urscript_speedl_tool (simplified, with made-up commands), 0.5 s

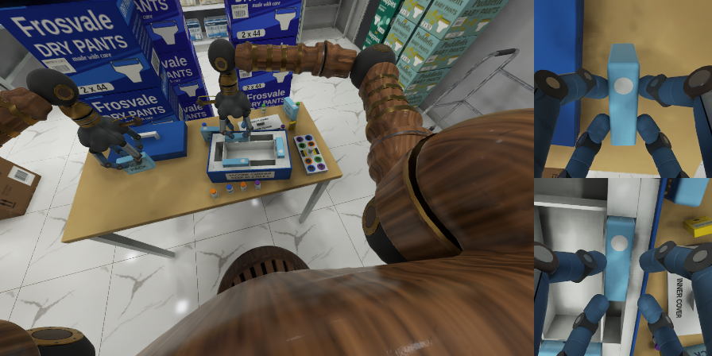R -121 547 551, 1 100 0, 60 -1 80, 52, tips 0 -36 178, 37 0 179, 1 36 179, -36 0 179. L -513 546 405, 0 100 0, 91 1 -41, 43, tips 0 32 178, 30 0 179, 0 -31 178, -32 1 178. Base. Camera 673, 0 86 50, 100 0 0

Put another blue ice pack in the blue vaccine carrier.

right: speedl(in_tool([-0.027, 0.153, -0.017, 0.00, 0.00, -0.84]), a=5)
right: rq_move(184)
right: set_thumb([0.000, 0.000, 0.000])
right: set_index([0.000, 0.000, 0.000])
right: set_middle([0.000, 0.000, 0.000])
right: set_ring([0.000, 0.000, 0.000])
left: speedl(in_tool([0.099, 0.201, -0.074, 0.02, -0.01, 0.14]), a=5)
left: rq_move(218)
left: set_thumb([0.000, 0.000, 0.000])
left: set_index([0.000, 0.000, 0.000])
left: set_middle([0.000, 0.000, 0.000])
left: set_ring([0.000, 0.000, 0.000])
set_base([0.000, 0.000, 0.000])
